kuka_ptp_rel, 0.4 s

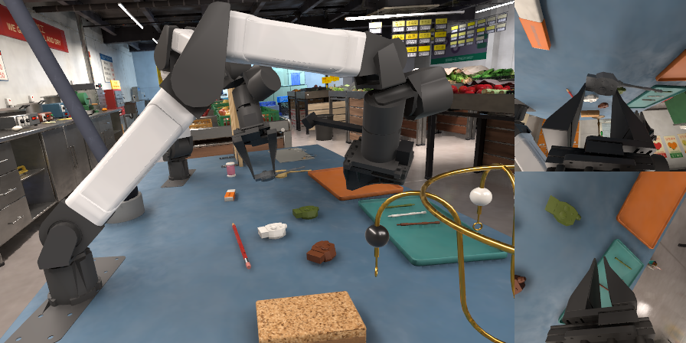R joints 10 47 54 68 64 46, 511 -114 78, 9 46 -88, 53 73 43, 13. L joints 43 10 107 38 77 -43, 341 30 73, 17 -45 -88, 99 6 15, 46. Camera 360 -707 274, -4 96 -26, 100 2 -8

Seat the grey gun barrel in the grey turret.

R: PTP_REL {A1 5.50, A2 3.34, A3 -4.93, A4 -8.81, A5 14.81, A6 -12.91}
L: PTP_REL {A1 -0.23, A2 9.84, A3 -16.24, A4 23.33, A5 7.63, A6 14.70}
L: GRIP(44.2)
